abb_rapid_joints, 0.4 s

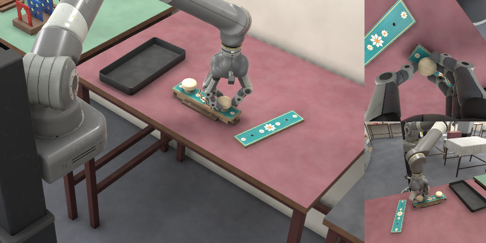R joints -36 72 -65 93 50 77 160, 649 -58 866, -1 0 -100, -64 77 1, 41, tips 0 -28 175, 30 19 175, 0 36 179, -30 17 175. Torso joints 810. Base. Camera -555 -961 1988, 58 52 -63, 69 -73 3
MoveAbsJ [-35.7,72.1,-64.5,92.8,49.7,77.0,159.6], vmax, fine, tool0;
g_MoveTo 40.9;
Set_thumb [0.0,-28.3,174.6];
Set_index [30.3,18.6,175.0];
Set_middle [0.0,35.9,178.7];
Set_ring [-30.3,17.4,174.6];
Set_torso [809.7];
Set_base [0.0,0.0,0.0];

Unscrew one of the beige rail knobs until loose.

MoveAbsJ [-32.2,65.9,-56.5,92.5,44.1,68.7,123.7], vmax, fine, tool0;
g_MoveTo 25.9;
Set_thumb [0.0,-7.3,167.6];
Set_index [30.3,16.1,174.3];
Set_middle [0.0,11.1,172.6];
Set_ring [-30.3,16.1,174.3];
